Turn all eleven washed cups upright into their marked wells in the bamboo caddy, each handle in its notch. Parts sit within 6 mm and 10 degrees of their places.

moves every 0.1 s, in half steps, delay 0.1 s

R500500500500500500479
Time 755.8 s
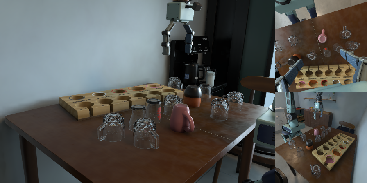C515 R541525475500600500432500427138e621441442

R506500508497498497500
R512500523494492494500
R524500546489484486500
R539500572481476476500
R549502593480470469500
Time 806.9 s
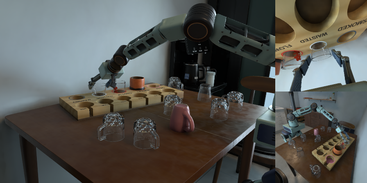C515 R456573537454562564417496444086e551496441

R575472495480484486500
R596488510473476476500
R609496517467470471500
R616500522466468466500
R619500522467466465500e577474598
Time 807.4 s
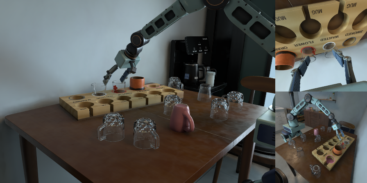C515 R477566537457579543427497432093e570471459

R618502523469466464500
R618504523470466462500
R619506524473468459500
R622504524476468456500
R622504524478468456500
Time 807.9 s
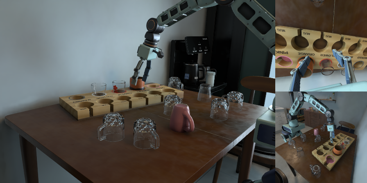C515 R509567543480597509451498413093e585469480

R623506526483470455500
R622504527484470453500
R623504526485468452500
R625504527490468451500
R622502527494470452500
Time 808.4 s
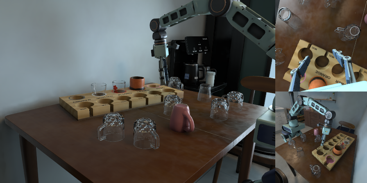C515 R542567550520598493478498403093e584479490

R622502527497470452500
R622502527498470451500
R622502527501470450500
R615502526504470453500
R605500525505472458500
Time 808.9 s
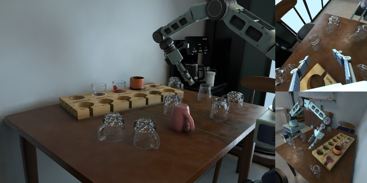C515 R574568557560580503506499400093e582481490

R586498520507478465500
R565498516507484473500
R540500511506488483500
R520500505503494491500
R507500501
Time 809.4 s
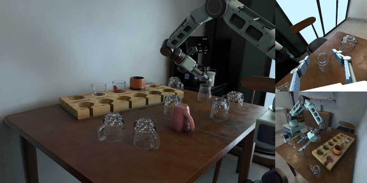C515 R595568562578560520525500403093e580478486

hold
hold
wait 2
R500508500
R500516500
R500528500
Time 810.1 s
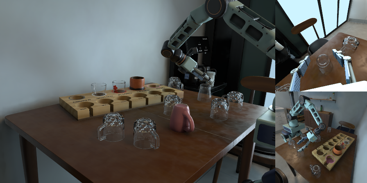C515 R596568562578559520525500403093e580479486

R500536500
R499538499
R499534499
R500524500
R500516500500500500460
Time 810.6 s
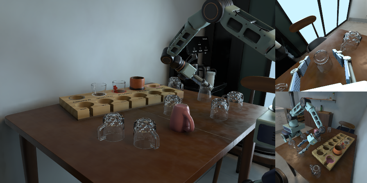C515 R596577562579558520525500403093e578483488

R500506500500500500460
R500502500500500500460
R500500500500500500460
R500500500500500500470
hold
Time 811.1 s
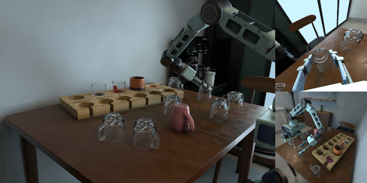C515 R596579562579558520525500403063e577485488

R500498500500500500490
R500490500499500501490
R500480500499500504490
R503466503497500511500
R503456506495502523500
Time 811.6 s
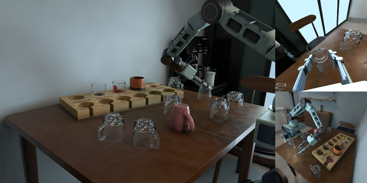C515 R596577562578559520525500403062e578483488

R504460507490504535500
R506474508488502547500
R506488511488502550500
R506496511488504552500
R504502513488504552500
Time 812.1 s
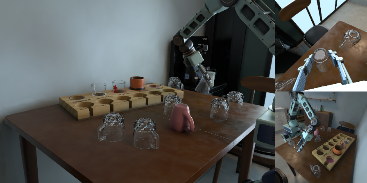C515 R597569564553584512523499403062e596468488

R506500511489504554500
R504500510489502554500
R506500511489502554500
R506500511489504554500
R504500510488504552500
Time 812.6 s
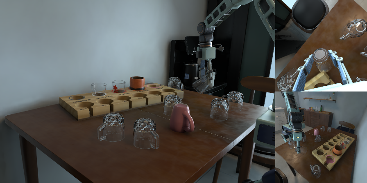C515 R598570567506600501521500402062e619461491

R504500510489502554500
R504502513489502554500
R504510513491504552500
R504524510492504551500
R503536508493502544500
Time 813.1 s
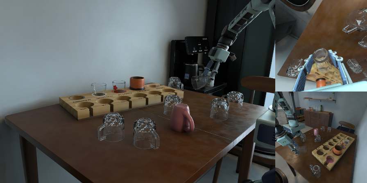C515 R599570570457590492518499402062e641467499

R504544507493502535500
R501542504495502526500
R500530503499502516500
R500516500
hold
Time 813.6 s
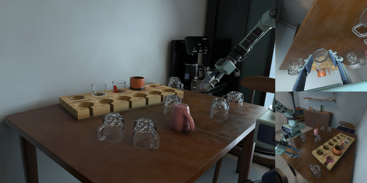C515 R600580572432573489516500401062e655480507

hold
R501500499
hold
hold
R500504500
R500512500
